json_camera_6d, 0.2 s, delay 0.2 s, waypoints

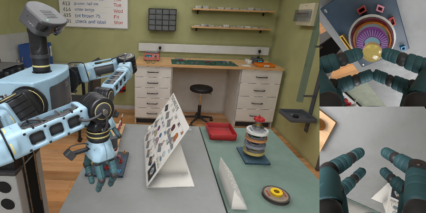R -165 208 692, -3 94 35, -64 -29 71, 24, tips 19 -20 132, 19 20 131, -19 20 131, -19 -20 131. L -231 163 1061, -3 94 34, 89 18 -42, 21, tips 19 18 109, 19 -19 108, -19 -6 108, -19 7 108. Base. Camera 638, 3 -94 -34
{"right": {"position": [-0.165, 0.208, 0.692], "rotation": [-0.770, 0.197, -0.607, -0.638, -0.287, 0.715], "gripper": 0.024, "thumb": [0.019, -0.020, 0.132], "index": [0.019, 0.020, 0.131], "middle": [-0.019, 0.020, 0.131], "ring": [-0.019, -0.020, 0.131]}, "left": {"position": [-0.231, 0.163, 1.061], "rotation": [0.459, -0.295, 0.838, 0.888, 0.180, -0.423], "gripper": 0.021, "thumb": [0.019, 0.018, 0.109], "index": [0.019, -0.019, 0.108], "middle": [-0.019, -0.006, 0.108], "ring": [-0.019, 0.007, 0.108]}, "base": [0.000, 0.000, 0.000]}

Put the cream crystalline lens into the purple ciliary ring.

{"right": {"position": [-0.165, 0.209, 0.692], "rotation": [-0.770, 0.194, -0.608, -0.637, -0.283, 0.717], "gripper": 0.024, "thumb": [0.019, -0.020, 0.132], "index": [0.019, 0.020, 0.132], "middle": [-0.019, 0.020, 0.131], "ring": [-0.019, -0.021, 0.131]}, "left": {"position": [-0.231, 0.178, 1.067], "rotation": [0.459, -0.290, 0.839, 0.888, 0.183, -0.423], "gripper": 0.006, "thumb": [0.019, 0.016, 0.107], "index": [0.019, -0.016, 0.107], "middle": [-0.019, -0.004, 0.106], "ring": [-0.019, 0.005, 0.106]}, "base": [0.001, 0.000, 0.000]}
